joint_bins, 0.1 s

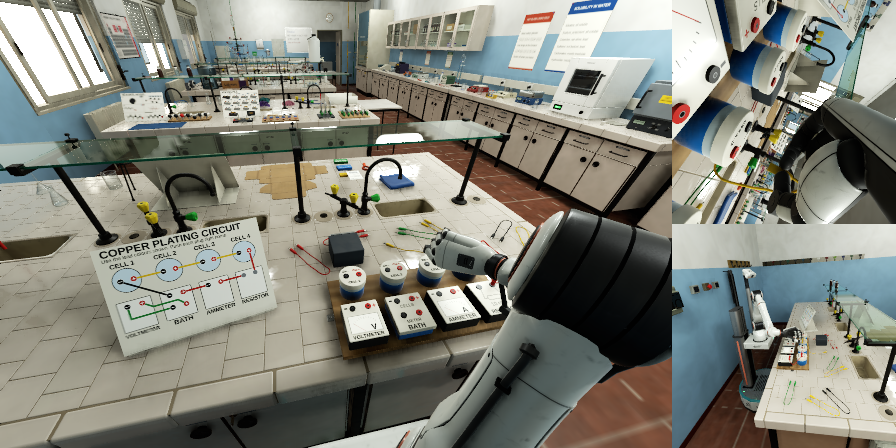R joints 56 13 122 66 81 125, 571 -315 1072, 89 -32 -32, 33 94 -1, 0, tips 25 51 155, 26 77 157, 10 64 89, -14 61 80, -31 59 73. Torso joints 516. Base. Camera 27 139 1599, 80 -15 -58, -18 -98 0

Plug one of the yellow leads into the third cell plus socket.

128 128 128 128 128 128 0 128 128 128 128 128 128 128 128 128 128 128 128 128 128 128 128 128 128 128
